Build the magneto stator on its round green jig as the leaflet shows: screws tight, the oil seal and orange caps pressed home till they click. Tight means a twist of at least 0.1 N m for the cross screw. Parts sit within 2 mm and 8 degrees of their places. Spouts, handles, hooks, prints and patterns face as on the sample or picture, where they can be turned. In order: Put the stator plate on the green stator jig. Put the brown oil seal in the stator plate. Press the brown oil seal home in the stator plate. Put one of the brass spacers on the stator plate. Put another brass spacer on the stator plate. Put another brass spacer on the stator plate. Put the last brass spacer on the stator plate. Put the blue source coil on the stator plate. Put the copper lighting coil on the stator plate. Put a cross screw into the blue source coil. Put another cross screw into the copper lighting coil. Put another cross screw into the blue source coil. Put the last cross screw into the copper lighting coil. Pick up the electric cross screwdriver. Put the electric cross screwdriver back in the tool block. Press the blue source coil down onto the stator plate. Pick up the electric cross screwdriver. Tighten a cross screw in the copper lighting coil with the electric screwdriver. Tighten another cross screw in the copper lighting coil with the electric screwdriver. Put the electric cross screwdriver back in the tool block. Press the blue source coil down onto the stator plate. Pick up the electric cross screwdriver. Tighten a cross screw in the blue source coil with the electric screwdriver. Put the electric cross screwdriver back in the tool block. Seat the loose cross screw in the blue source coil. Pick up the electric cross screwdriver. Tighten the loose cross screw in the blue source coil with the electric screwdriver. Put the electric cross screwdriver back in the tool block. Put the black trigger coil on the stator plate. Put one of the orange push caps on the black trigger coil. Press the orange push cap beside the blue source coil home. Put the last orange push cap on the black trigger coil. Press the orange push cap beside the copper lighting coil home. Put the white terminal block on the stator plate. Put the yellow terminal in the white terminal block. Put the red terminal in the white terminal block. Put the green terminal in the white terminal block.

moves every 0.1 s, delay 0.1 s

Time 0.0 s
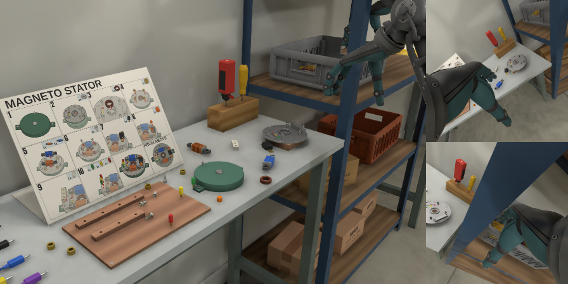C525 R618563578500600500430500571096t515488623i521606624m504606625r487607622e709536610 L582574481499600501571501429096t515512623i521394624m504394625r487393622e622592407

hold
B500501496
B500503485
B500507470
B499510456
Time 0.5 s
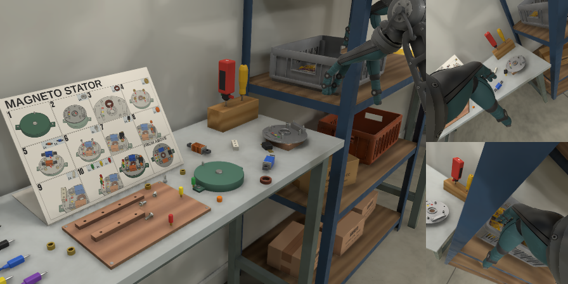C525 R620563581500600500433500574096t515488623i521606624m504606625r487607622e713536609 L580574486499600501568501426096t515512623i521394624m504394625r487393622e617592410

B499513444
B499515435
B498516428
B496516425
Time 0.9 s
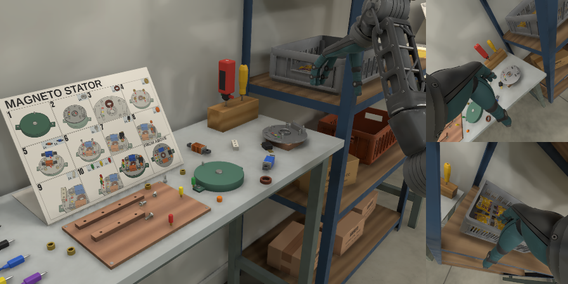C525 R634563594500600500448500585096t515488623i521606624m504606625r487607622e730536604 L577574508499600500553501415096t515512623i521394624m504394625r487393622e599592426

B495516426
B496515431
B496513438
B495510448
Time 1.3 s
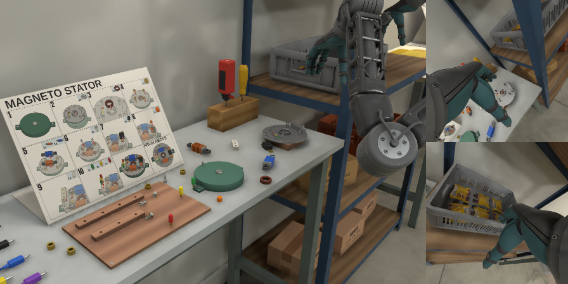C525 R652563604500600500467500594096t515488623i521606624m504606625r487607622e749536594 L578574531500600501534501406096t515512623i521394624m504394625r487393622e584592447

B496508461
B497505475
B498503489
B496507495
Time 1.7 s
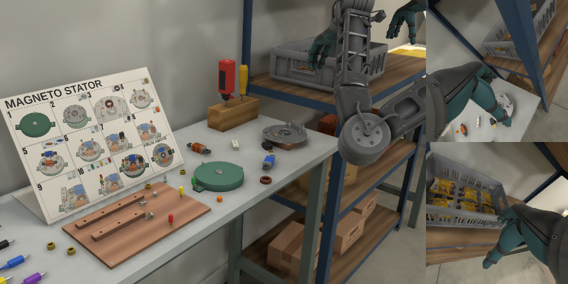C525 R661563606500600500475500597096t515488623i521606624m504606625r487607622e756536588 L581574540500600501526501403096t515512623i521394624m504394625r487393622e579592456

B490517493
B482529486
B475540480
B470547476
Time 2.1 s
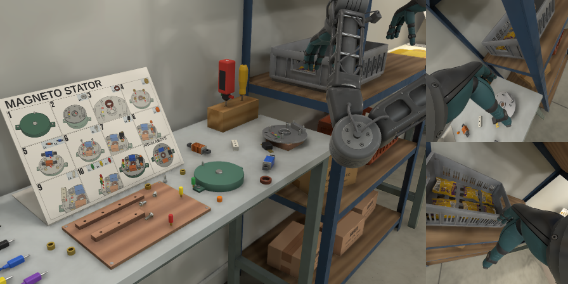C525 R657563599500600500478500598096t515488623i521606624m504606625r487607622e751536577 L575574535500600501522501403096t515512623i521394624m504394625r487393622e570592451

B467550474
B466550473
B466547475
B469541478
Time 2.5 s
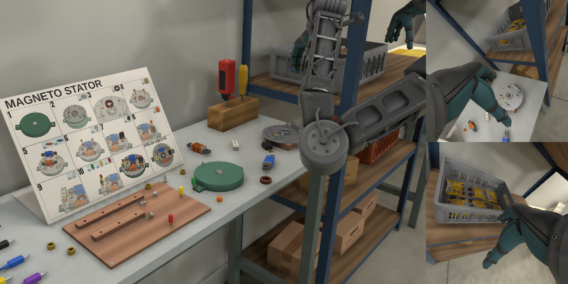C525 R648563583500600500486500599096t515488623i521606624m504606625r487607622e741536554 L562574526500600501515501401096t515512623i521394624m504394625r487393622e551592443

B476532483
B484521488
B492509494
hold
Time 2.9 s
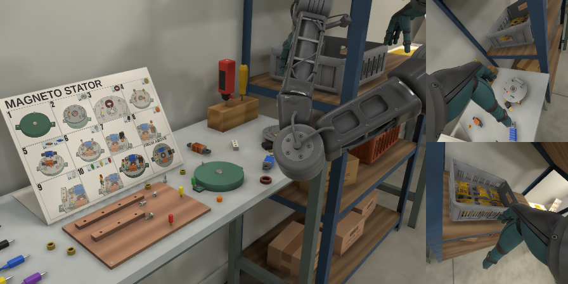C525 R644563575500600500490500599096t515488623i521606624m504606625r487607622e736536543 L555574521500600501511501401096t515512623i521394624m504394625r487393622e542592439

hold
hold
hold
hold
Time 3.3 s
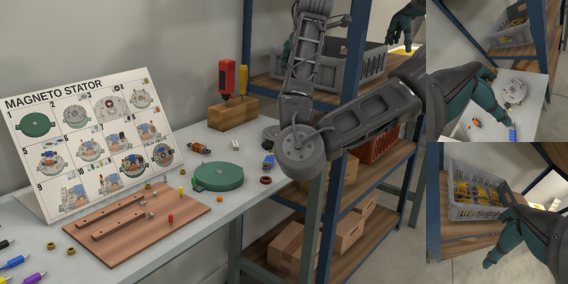C525 R645563575500600500490500599096t515488623i521606624m504606625r487607622e737536543 L556574522500600501511501401096t515512623i521394624m504394625r487393622e542592439

hold
hold
hold
hold
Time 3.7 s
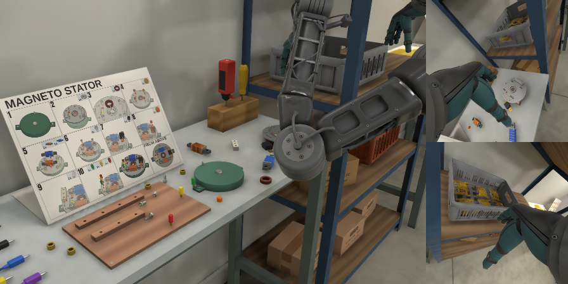C525 R645563575500600500490500599096t515488623i521606624m504606625r487607622e736536543 L556574522500600501511501401096t515512623i521394624m504394625r487393622e542592439

hold
Li501500500r500505501
Lm501500500r500528499
Li502500500m502500500r501560477
Lr502558452
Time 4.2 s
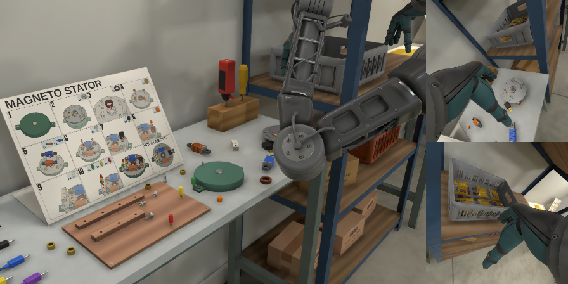C525 R645563575500600500490500599096t515488623i521606624m504606625r487607622e736536543 L556574522500600501511501401096t515512623i522394624m505394625r487413622e542592439

Lr505533448
hold
Lr500501491
Lr500500497
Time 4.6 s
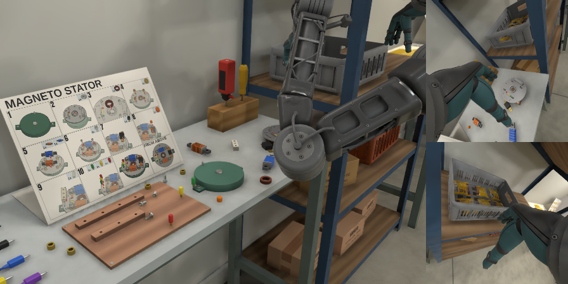C525 R645563575500600500490500599096t515488623i521606624m504606625r487607622e736536543 L556574522500600501511501401096t515512623i523394624m506394625r490460568e542592439

R502504498 Lt500491501i500512501m500509500
R505514493 Lt500488501i500515501m500512500
R510526488 Lt500487501i501513500m500512500
R514536483 Lt500488500i501511500m500512500
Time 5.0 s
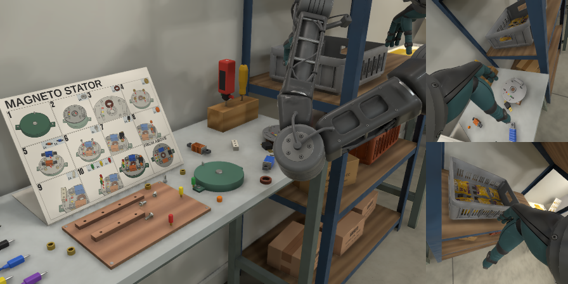C525 R646567573500600500490500599096t515488623i521606624m504606625r487607622e739540543 L556574522500600501511501401082t515502624i523408625m506404625r490460566e542592439

R517542480 Lt500487500i500512500m500512500
R518545478e521519499 Lt500488500i500512500m500512500
R518545478 Lt500488500i500512500m500512500
R518545479 Lt500490500i500512500m500512500
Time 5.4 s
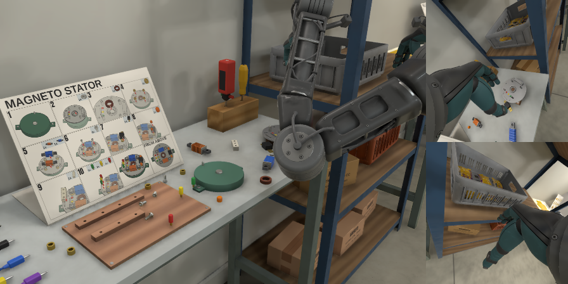C525 R653586565500600500490500599096t515488623i521606624m504606625r487607622e748548543 L556574522500600501511501401053t515488624i524422625m506418625r490460566e541593439

R517545478 Lt500491500i500505500m500512500
R517546478 Lt500491500i500505500m500505500
R518546478e516520495 Lt500497500i500503500m500505500
R518546479e514519494 Lt500497500
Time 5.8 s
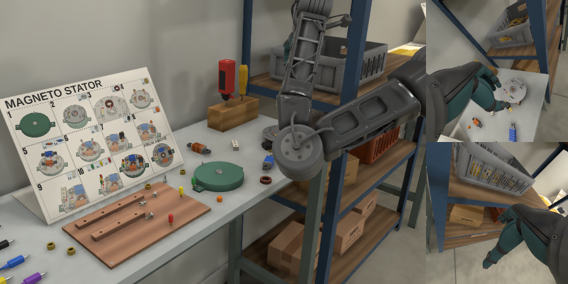C525 R661605555500600500490500599096t515488623i521606624m504606625r487607622e755558541 L556574522500600501511501401031t515476625i524431625m506430625r490460566e542593439

R517545479e514519494 Lt500494499i500503499m500504499r500500499
R517545479e512522493 Lt500498500i500501500m501501500r500499500
R516539481e511520493 Lt501493498i499504499m500504499r500500499
R512531484499499500500e509515494 Lt500501500i500499500m500499500r500500501
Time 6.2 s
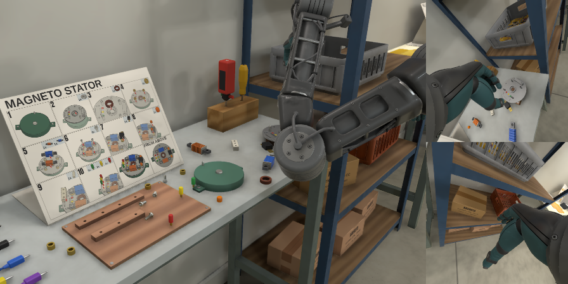C525 R668624546500600500490500599096t515488623i521606624m504606625r487607622e761567538 L556574522500600501511501401024t515473624i524434625m506433625r490460566e542592439

R508521490e506509496 Lm500499500
R504510495
hold
hold
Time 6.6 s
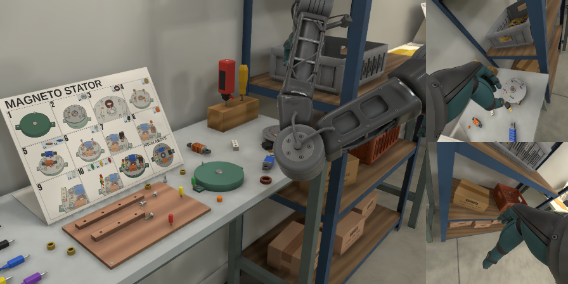C525 R671632542500600500489500599096t515488623i521606624m504606625r487607622e762569537 L556574522500600501511501401024t515473624i524433625m506433625r490460567e542593439

R500500501
hold
R500500501
R500500501
R500500501
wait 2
B499502502
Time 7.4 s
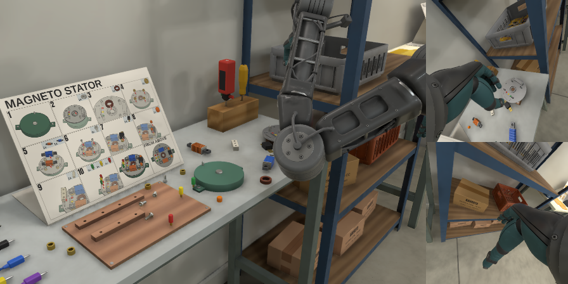C525 R671632543500600500489500599096t515488623i521606624m504606625r487607622e762569537 L556574522500600501511501401025t515473624i524433625m506433625r490460567e542592439

B492510508
B482521518
B472533527
R496501495500500500500 B467541534
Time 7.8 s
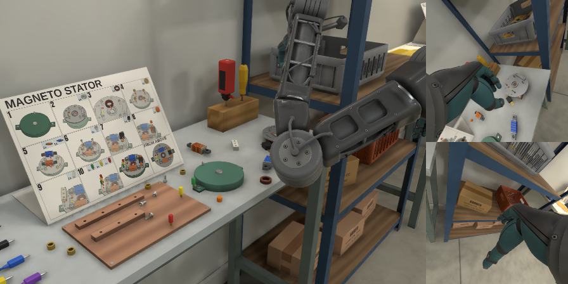C525 R663631538500600500485500599096t515488623i521606624m504606625r487607622e756569536 L549574513500600501515501401025t515473624i524433625m506433625r490460567e538592432

B467544535
B471540532
B478532525
B487520515
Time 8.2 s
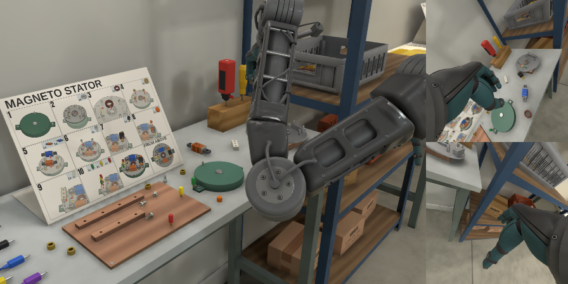C525 R635632518500600500475500597096t515488623i521606624m504606625r487607622e727569526 L525574481500600501525501403025t515473624i524433625m506433625r490460567e523593398

hold
hold
hold
hold
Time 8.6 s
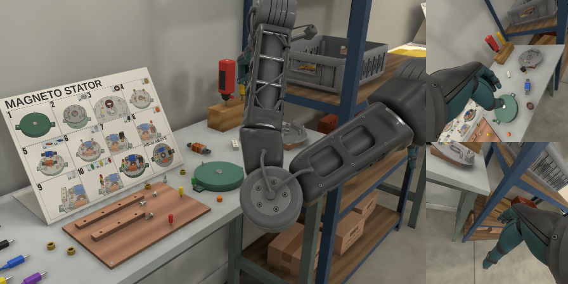C525 R634631518500600500474500597096t515488623i521606624m504606625r487607622e725569525 L524574480500600501526501403025t515473624i524433625m506433625r490460567e521593395

hold
hold
hold
hold
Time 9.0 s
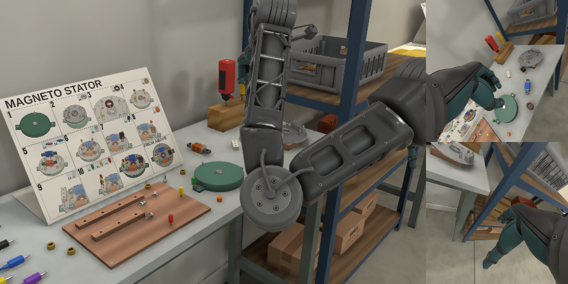C525 R634632517500600500474500597096t515488623i521606624m504606625r487607622e725569525 L523574479500600501526501403025t515473624i524433625m506433625r490460567e521592395

R500498500 L500497500
R500492500e500492500 L500492500e500492500
R500485500e500485500 L500486500e501486499
R500480500e500480500 L500481500e501481499
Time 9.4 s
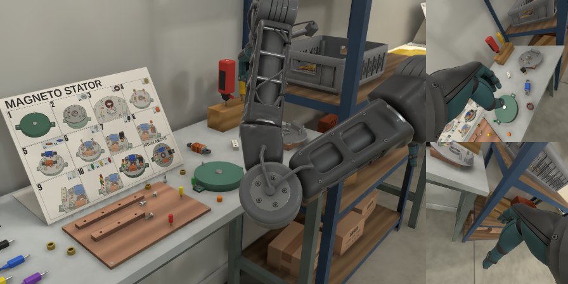C525 R634628517500600500474500597096t515488623i521606624m504606625r487607622e725566525 L523570479500600501526501403025t515473624i524433625m506433625r490460567e521589395

R500477500e500478500 L500476500e498477501
R500474500e500477500 L500474500e497475502
R499477501e500479500 L499477500e499478501
R500479500e500480500 L500479500e500479500
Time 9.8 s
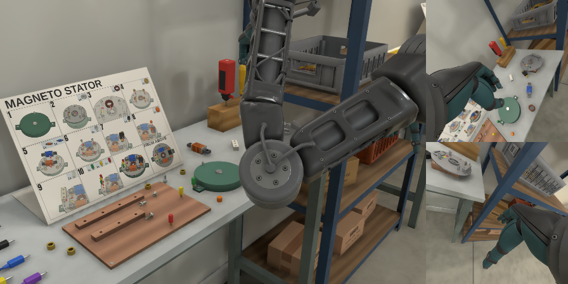C525 R634618517500600500474500597096t515488623i521606624m504606625r487607622e725556525 L523560479500600501526501403025t515473624i524433625m506433625r490460567e520579396

R500480499e500479500 L500479500e500479500
R500479500e500478500 L500479500e500479500
R500479500e500479500 L500479500e500479500
R500479500e500479500 L500479500e500479500
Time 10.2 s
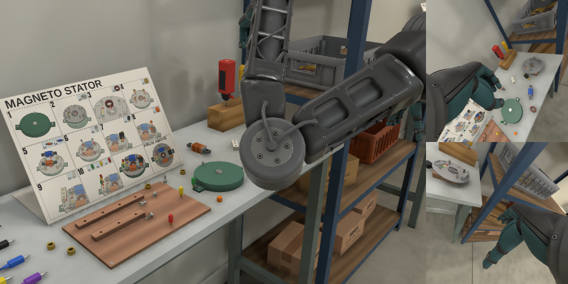C525 R634609517500600500474500597096t515488623i521606624m504606625r487607622e725547525 L523551479500600501526501403025t515473624i524433625m506433625r490460567e520570396

R500480500e500479500 L500480500e500480500
R500480500e500480500 L500481500e501481500
R500480500e500480500 L500480500e501480500
R500478500e500479500 L500478500e500478500
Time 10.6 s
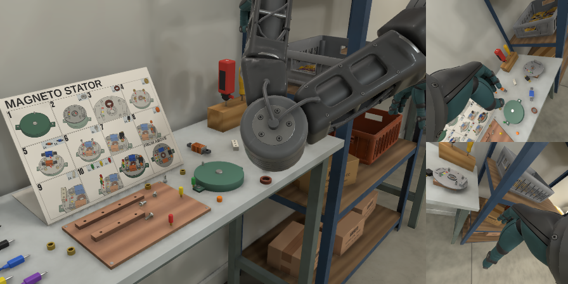C525 R634600517500600500474500597096t515488623i521606624m504606625r487607622e725538525 L523542479500600501526501403025t515473624i524433625m506433625r490460567e520561396

R500479500e500478500 L500478500e500478500
R500481500e500479500 L500481500e501480499
R500485500e500482500 L500486500e503484498
R500491500e500489500 L500492500e503490498
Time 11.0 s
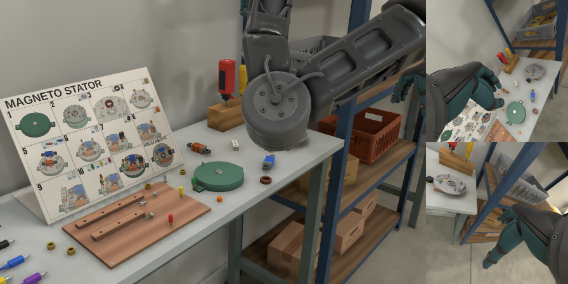C525 R634592517500600500474500597096t515488623i521606624m504606625r487607622e725530525 L523534479500600501526501403025t515473624i524433625m506433625r490460567e521553395

L500497500
hold
hold
hold
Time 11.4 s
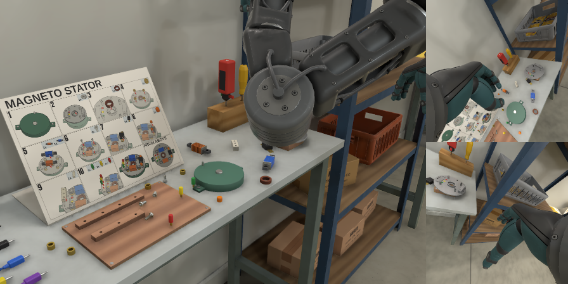C525 R634591517500600500474500597096t515488623i521606624m504606625r487607622e725529525 L523533479500600501526501403025t515473624i524433625m506433625r490460567e521552395

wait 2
R500500500 Le502507508
Le504511514
L501499501i500501500e503510515
L502492503500502500500t500497500m500501500r500500499e496499514
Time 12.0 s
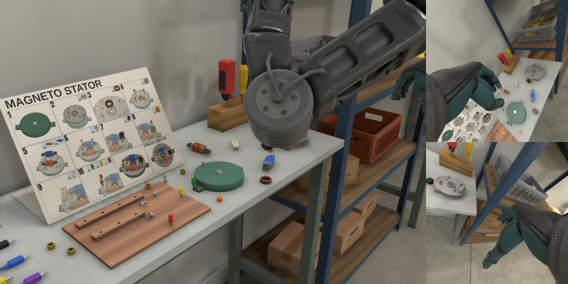C525 R634591517500600500474500597096t515488623i521606624m504606625r487607622e725529525 L523533479500600501526501403025t515473624i524433625m506433625r490460567e522556399

L504481507500504500500t500500501i500500501e487484513
L509481518499509500500
L516489529498515500500t500501500
L520497535498518500500
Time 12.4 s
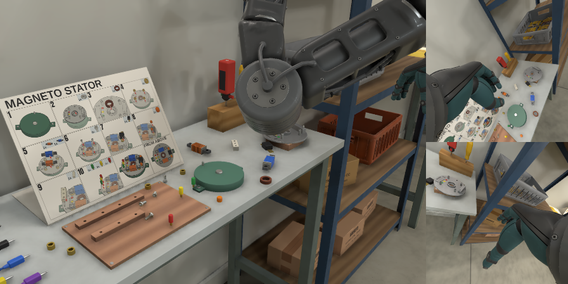C525 R633591517500600500474500597096t515488623i521606624m504606625r487607622e725529525 L526527485500600500516500401024t515473625i524433626m506434625r490460566e516546404

L521499536499519500500m500499500
L519500533500518500500
L517500529500515500500
L516501526500514499500e490455500
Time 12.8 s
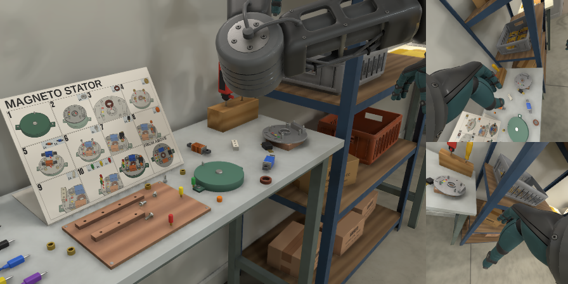C525 R634591517500600500474500597096t515488623i521606624m504606625r487607622e725529525 L535527499499600497490497401025t515473624i524433626m506433625r490460566e510529407

L512500522500511499500e493466504
L509500518500509499500e497491516
L511499517500509499500
L511500517500509500500
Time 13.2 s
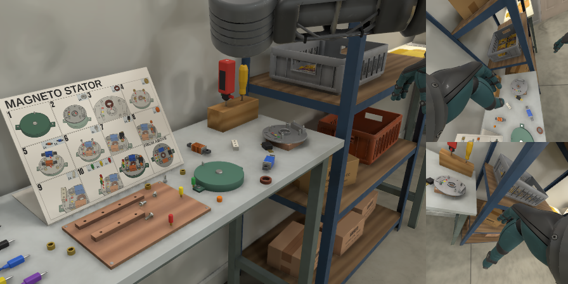C525 R633591517500600500474500597096t515488623i521606624m504606625r487607622e725529525 L540527507499600496474496403025t515473624i524433626m506433625r490460566e508523414

L511500519500510501500e504515534
L515500526499513501500e507514544
L520500533499517501500
L523500537499519501500
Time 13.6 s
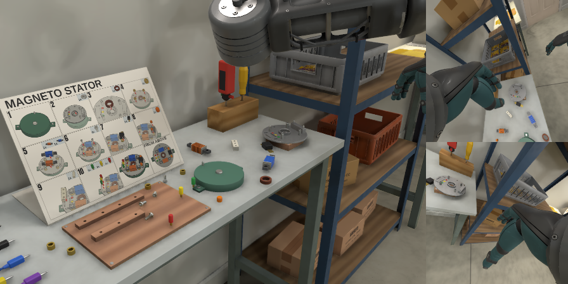C525 R633591517500600500474500597096t515488623i521606624m504606625r487607622e724529525 L545527517498600496458495409025t515473624i524433626m506433625r490460566e511530432

L522499536499519501500
L522499536499519501500
L521500536499519501500
L521503536499519501500
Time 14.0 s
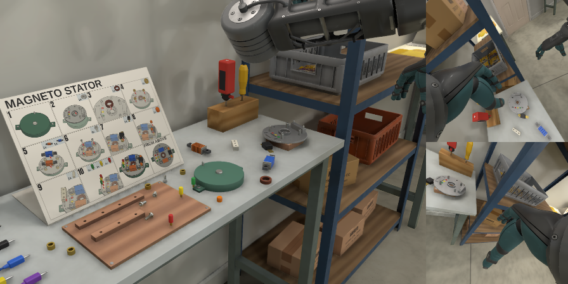C525 R633591517500600500474500597096t515488623i521606624m504606625r487607622e724529525 L555527532495600495434493425025t515473624i524433626m506433625r490460566e520531454

L521507535499518502500
L521513533499518502500
L519520530499516501500
L514528524500513500500
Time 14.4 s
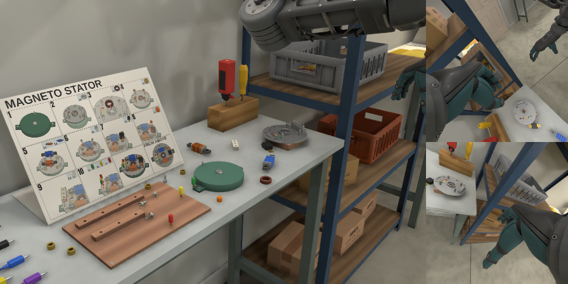C525 R634591517500600500474500597096t515488623i521606624m504606625r487607622e724529525 L563531547492600494417490446025t515473624i524433626m506433625r490460566e530530469

L510532517500509500500
L506534509500505501500
L503532505500503501500
L501531502500501500500
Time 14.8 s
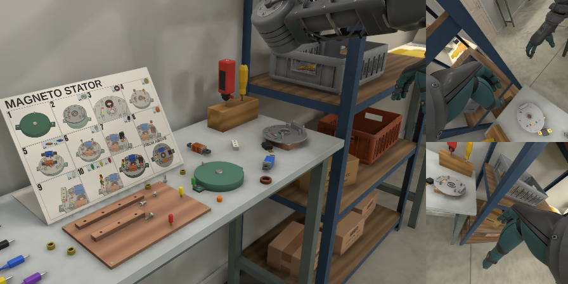C525 R634591517500600500474500597096t515488623i521606624m504606625r487607622e725529525 L567544554490599495411489456025t515473624i524433626m506433625r490460566e534535471

L500530501
L500530499
L500530499
L500530500
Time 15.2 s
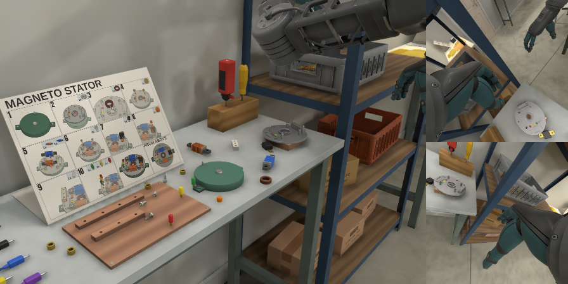C525 R634591517500600500474500597096t515488623i521606624m504606625r487607622e725529525 L567557554491599495411489456025t515473624i524433626m506433625r490460566e533541468

L500530500
L500530500
L500530499
L500529500
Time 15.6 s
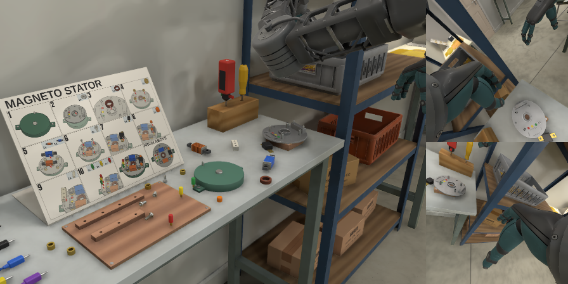C525 R634591517500600500474500597096t515488623i521606624m504606625r487607622e725529525 L567570554491599495411489456025t515473624i524433626m506433625r490460566e534546465

L500529500
L501529500
L501530499
L500530499
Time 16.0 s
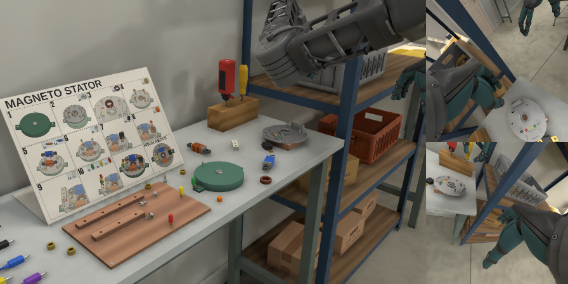C525 R634591517500600500474500597096t515488623i521606624m504606625r487607622e725529525 L567583554490599495411489456025t515473624i524433626m506433625r490460566e535550463

L500530500
L500530500
L500530500
L500530500501501500500
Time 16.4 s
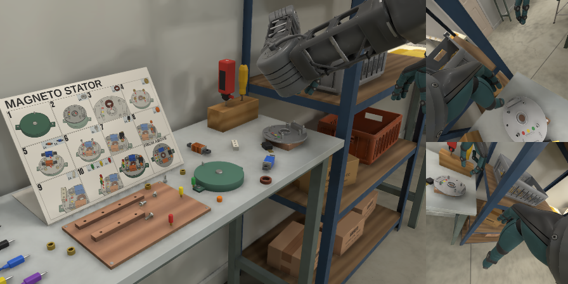C525 R634591517500600500474500597096t515488623i521606624m504606625r487607622e725529525 L567596554490599495411489456025t515473624i524433626m506433625r490460566e537555461

L500529500
L500529500500500500500
L500529500
L501527500
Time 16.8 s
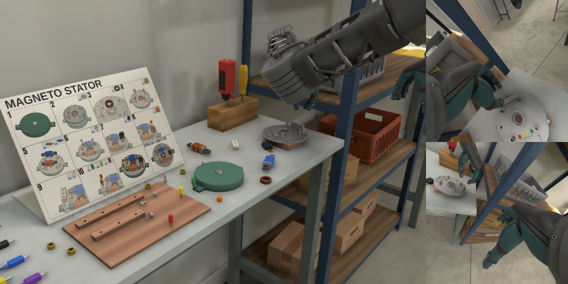C525 R634591517500600500474500597096t515488623i521606624m504606625r487607622e725529525 L567609554490599495411489456025t515473624i524433626m506433625r490460566e540558461

L500522500
L500512500
L500503500
hold
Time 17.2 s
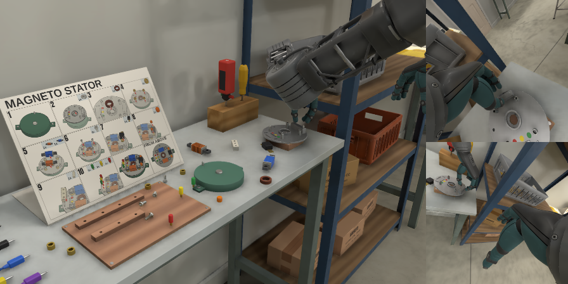C525 R634591517500600500474500597096t515488623i521606624m504606625r487607622e725529525 L567616554491599495411489456025t515473624i524433626m506433625r490460566e542560461

hold
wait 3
L497504500
L495508499500499500500
L496509499
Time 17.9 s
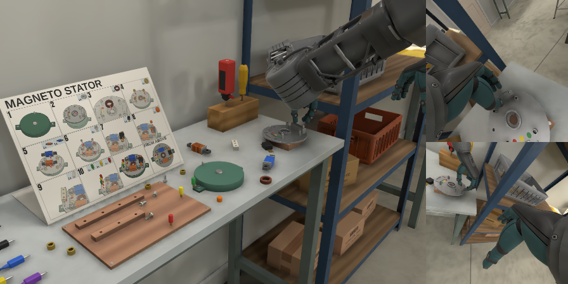C525 R634591517500600500474500597096t515488623i521606624m504606625r487607622e725529525 L567617554490599495411489456025t515473624i524433626m506433625r490460566e542560460

L498509500
L500509500
L501508500
L500505500
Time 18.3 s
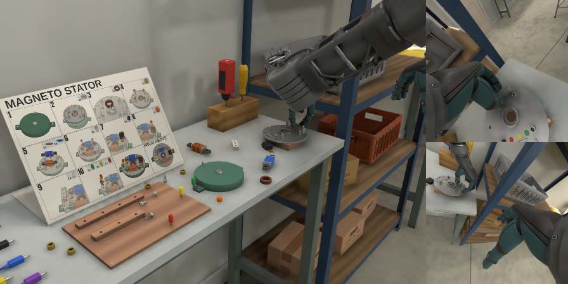C525 R634591517500600500474500597096t515488623i521606624m504606625r487607622e725529525 L566621554490599495411489455025t515473624i524433626m506433625r490460566e543561460

L500502500
hold
hold
Lt500495500i500507499m500504500
hold
